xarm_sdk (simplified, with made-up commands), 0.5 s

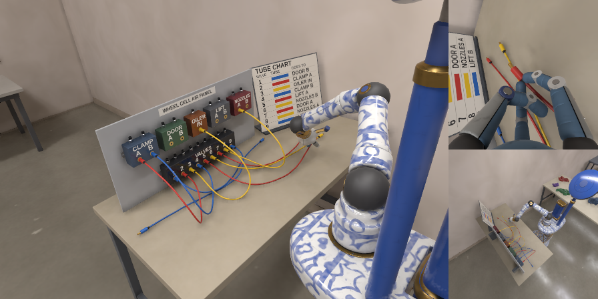R 499 -469 60, 16 -71 -69, -13 67 -73, 14, tips 0 28 100, 12 1 143, -6 -1 141. Base. Camera -171 672 814, 65 -57 -51, -70 -71 -9
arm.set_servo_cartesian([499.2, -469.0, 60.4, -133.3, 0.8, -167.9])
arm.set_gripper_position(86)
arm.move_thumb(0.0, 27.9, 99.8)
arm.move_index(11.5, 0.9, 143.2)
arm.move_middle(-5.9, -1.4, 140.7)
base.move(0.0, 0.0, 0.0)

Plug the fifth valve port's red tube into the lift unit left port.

arm.set_servo_cartesian([458.4, -353.5, 77.9, -135.4, -0.2, -152.5])
arm.set_gripper_position(1)
arm.move_thumb(0.0, 27.8, 100.4)
arm.move_index(-1.3, -1.4, 136.7)
arm.move_middle(8.8, -1.4, 132.7)
base.move(0.1, 0.0, 0.0)
